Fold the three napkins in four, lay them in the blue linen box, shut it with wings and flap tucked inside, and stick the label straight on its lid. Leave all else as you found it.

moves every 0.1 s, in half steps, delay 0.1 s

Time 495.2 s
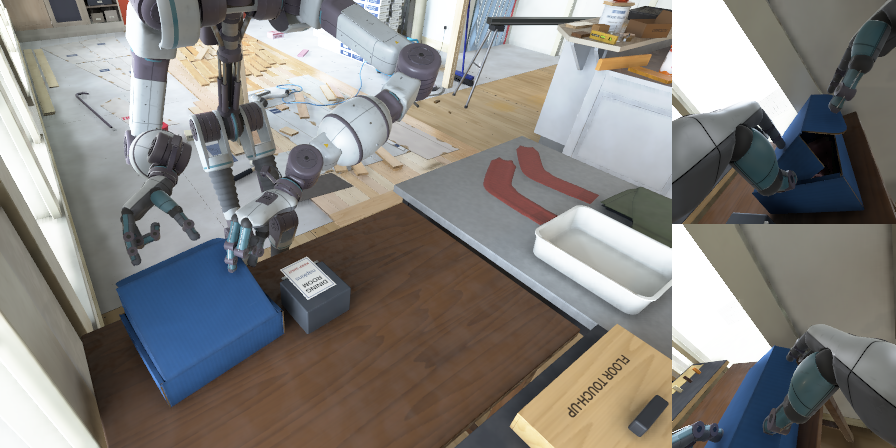C538 R412642412555550433423500436072t521495653i521621655m508555593e344661554 L453649409475587457544550575027t521475653i522409655m509446593e557586529

R503508497
R503508497
R503508497
R503508497498500500500
R503510497e500500502
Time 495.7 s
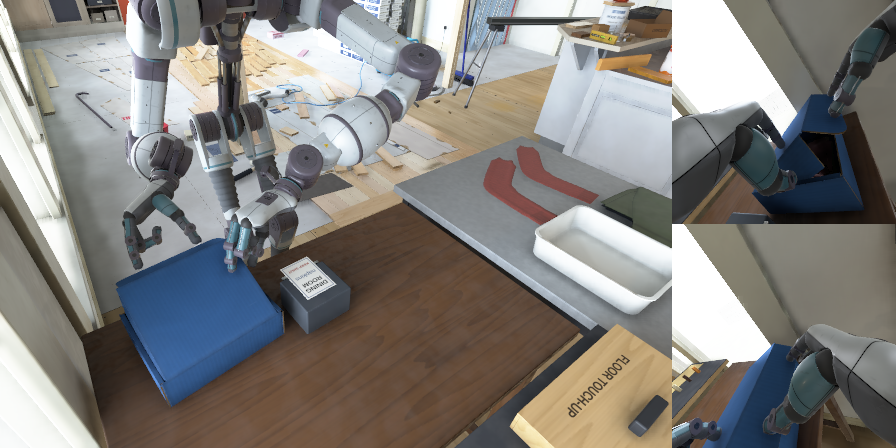C538 R413644411555550433423500436072t521495653i521621655m508555593e345661555 L453649409475587457544550575027t521475653i522409654m509446593e557586529

R503512497498500498500e500500502
R503512495498500498500e500500502 Li500501500
R505512495497500497500e496498501
R505510495e487496495
R505514495497500497500e481494494
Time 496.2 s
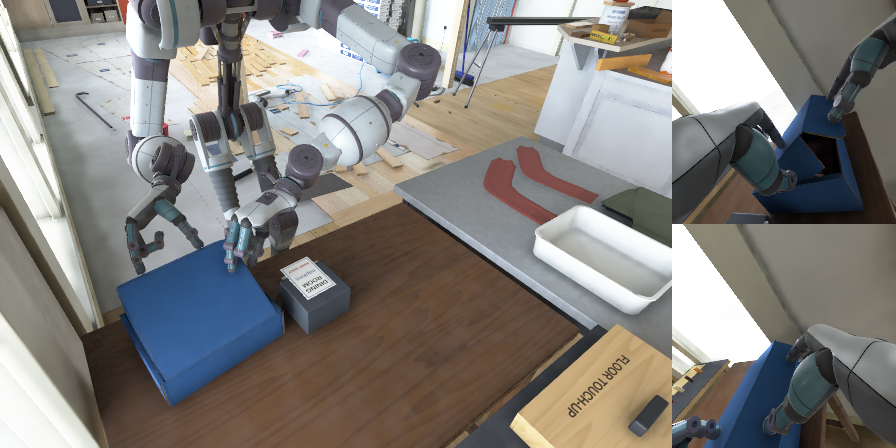C538 R414646410556548432423500436072t522495653i521621655m508555593e344661555 L453649409475587457544550575027t521475653i522409654m509446593e557586529

R506512493495500497500e483494494
R506512493495500497500e494498501
R506510493495500497500e507502506
R506512493495502495500e514504509
R508510492495502495500
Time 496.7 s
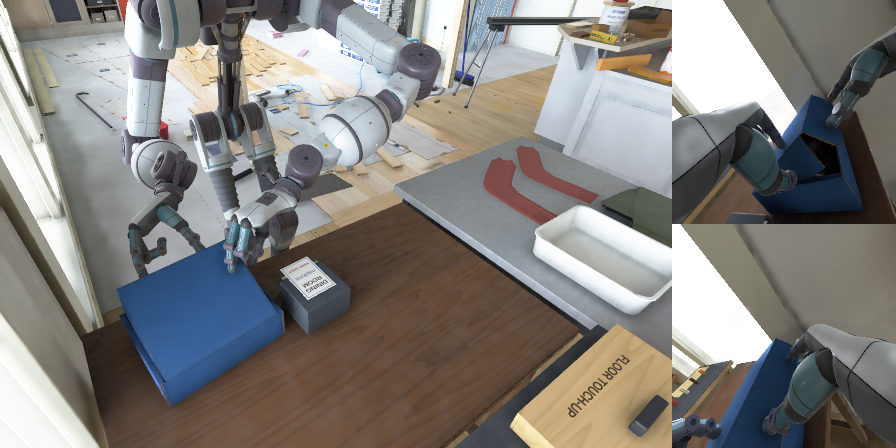C538 R415649408558543431423500436072t522495653i521621655m508555593e342660554 L453649409475587457544550575027t521475653i522410654m509446593e557586529

R508510492495500497500
R506510491495500497500
R506508493495500497500e506504501
R508506494495502497500t499501500e497500493
R506506493497502497500e489498487 Li500500501
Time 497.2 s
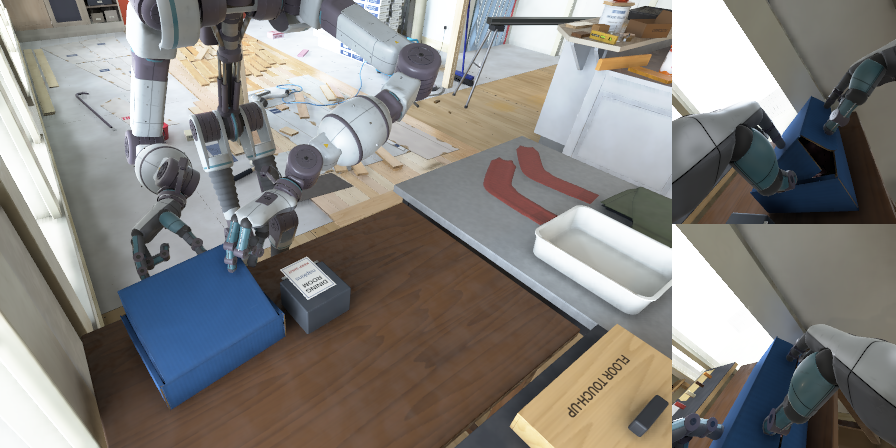C538 R417651406559538429423500436073t521495653i521621655m508555593e344661556 L453649409475587457544550575027t521475653i522409654m509446593e557586529

R506504491497502497500e491496486
R506506491
R508502492497500497500t501501500
R508504494 Li500501499
R506504493
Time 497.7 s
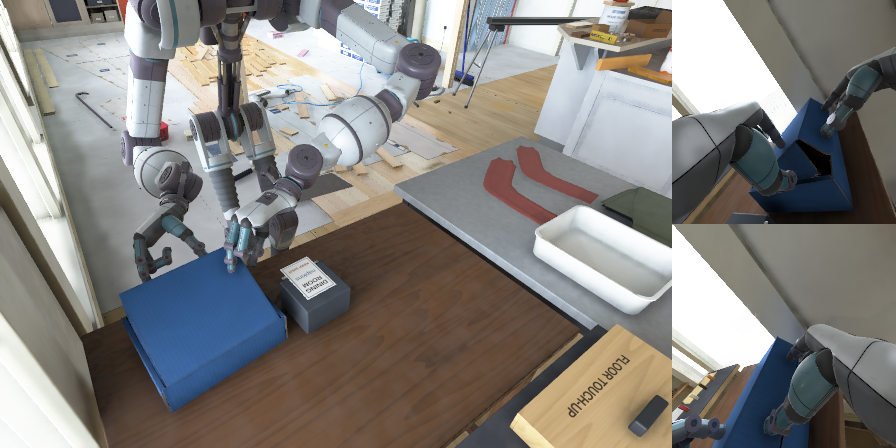C538 R418651405560535428423500436072t520495653i521621655m508555593e342660553 L453649409475587457544550575027t521475653i522408655m509446593e557585529

Li500502499
Rt502501501
hold
hold
Li500502500
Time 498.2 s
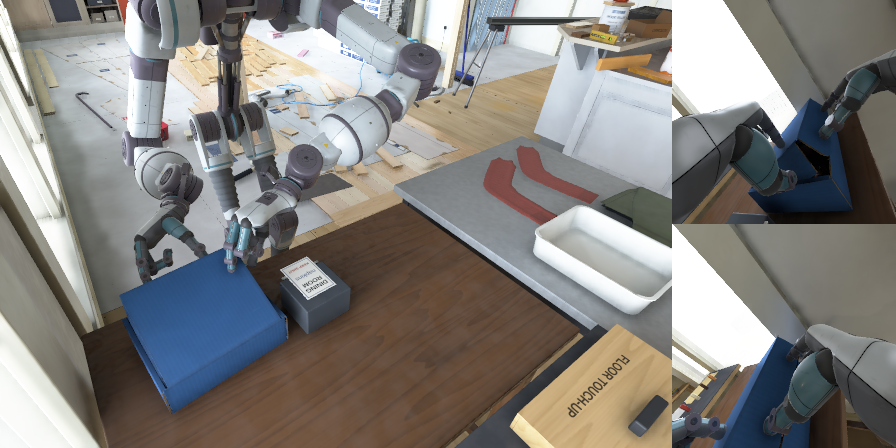C538 R418652404560535428423500436072t521495654i521621655m508555593e343661553 L453649409475587457544550575027t521475653i522408655m509446593e557586529

R500498500t502501500
R499496506500502502500t501502500i500497500 Li500503500
R496494509502504502500t501505501i500494501m500500497
R494492509503504503500t500499500i500501500m500499500
R494490507503504503500 L500502498502500498500
R494488507503502503500 L503502495505498497500
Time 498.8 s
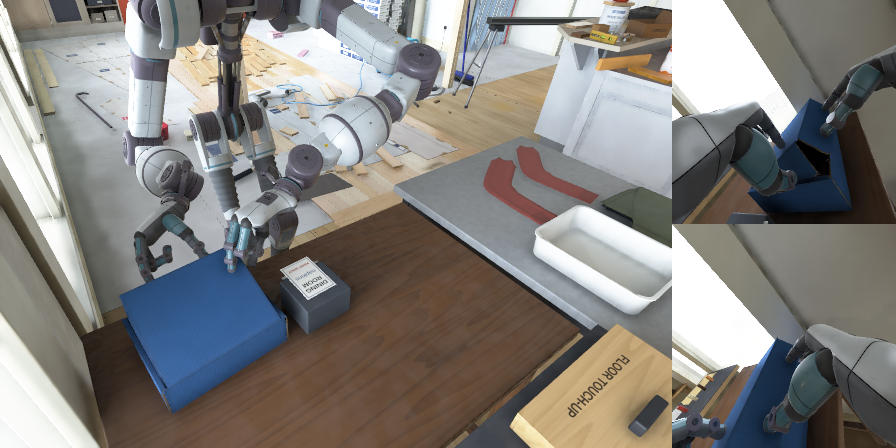C538 R418651406559536427422500437068t521497654i521617655m508555591e343661554 L453649409475587457544550575027t521475653i522409655m509446593e557586529

R496490507503502503500 L507502489507496495500
R497490505503500503500m500501500 L512504484509494496500
R500492502503500503500t501499499 L513506480509494496500
L513506480509494496500
R500498498 L513506480509496496500i500499500
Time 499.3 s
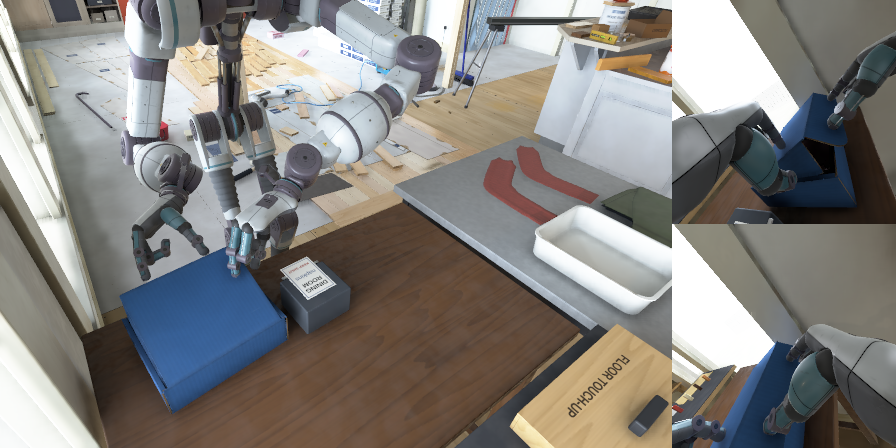C538 R417648407557540428422500438072t521495653i521621655m508554593e342660553 L455650406479590461542544579026t521475653i522411655m509446593e555579525

L513506480509496496500
L515506481509496496500
Rt500501501 L514506483507494495500i500499500
L512504482507496495500
L512508482505496497500
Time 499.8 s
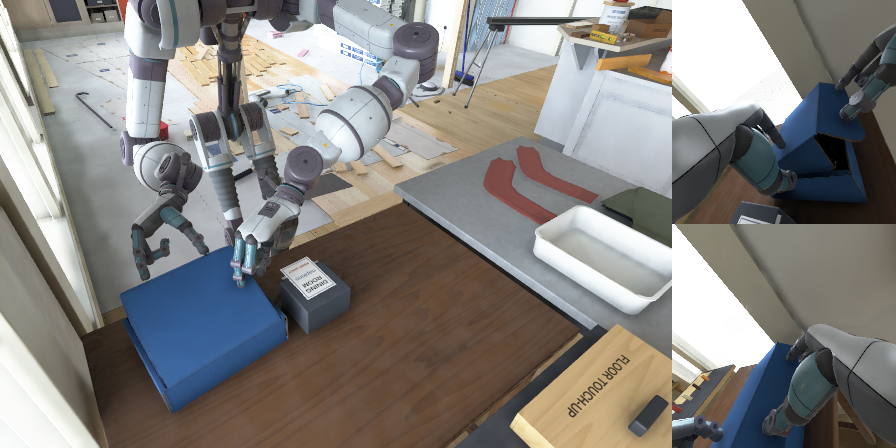C538 R417648407557540428422500438073t522494653i521621655m508555593e342660553 L458652401483593467540537584027t521475653i522410655m509446593e552570519

Rt499501500 L512506482505498497500
L509508486
L509502486502498498500
L510506490502498498500
L508504490502498498500
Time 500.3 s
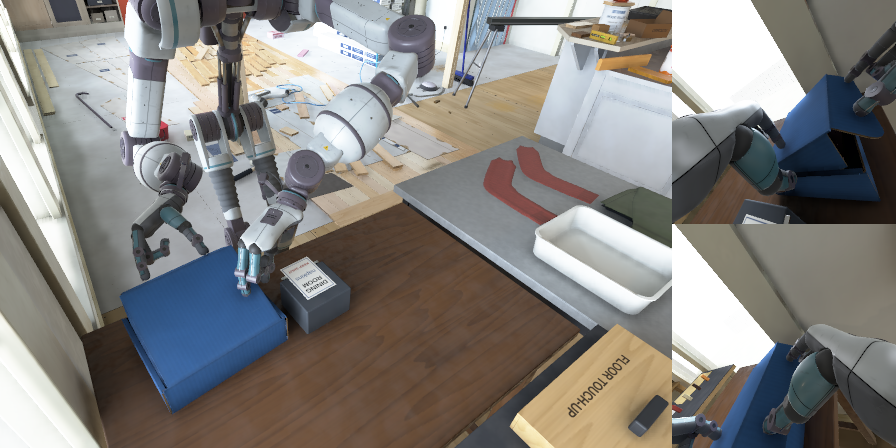C538 R417648407557540428422500438072t522495653i521621655m508555593e342660553 L461654398486594470539533586027t521475653i522409655m509446593e549566515

L508504490502498498500
L504504493502498498500
hold
Rt499500500
hold
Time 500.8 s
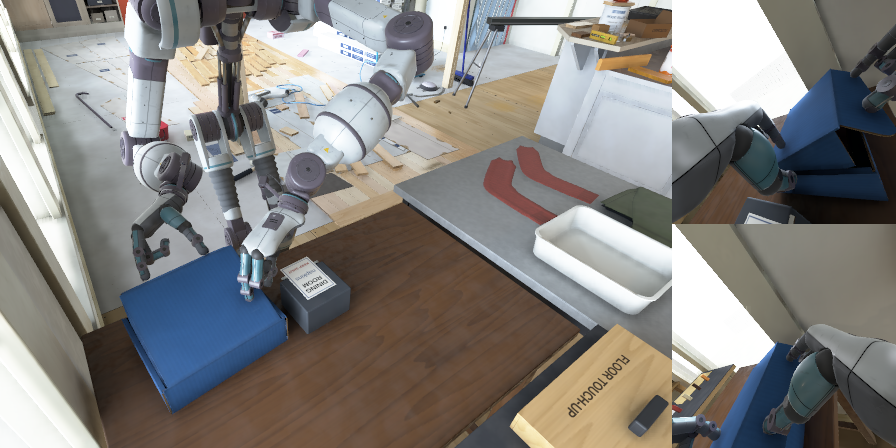C538 R417648407557540428422500438072t522495653i521621655m508555593e342660553 L463655396487595472539531587027t521475653i522409655m509446593e547564513

hold
R500502498e497500497 L500502500
R500504498e497500497 Le497494497
R500506498 L500504500
R503506497498500500500
R503508497
